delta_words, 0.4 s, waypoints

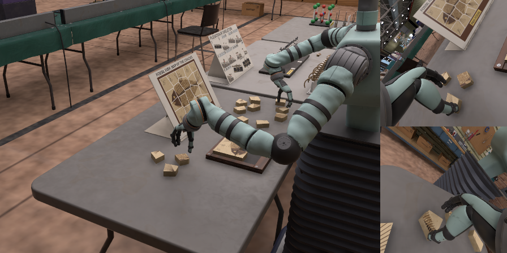R 470 719 1767, 0 100 0, 51 0 -86, 58, tips 13 4 105, 18 74 106, 3 75 105. L -10 668 1216, 0 100 1, 68 1 -74, 51, tips 13 -7 105, 18 -71 106, 3 -70 105. Base. Camera 771, 1 44 90, 100 -2 0

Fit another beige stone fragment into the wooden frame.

R down 22 away 2 tipaway 0 close 1t500501500i500499500m500498500 L right 0 open 1t500501500i500500500m500500500 B500500500
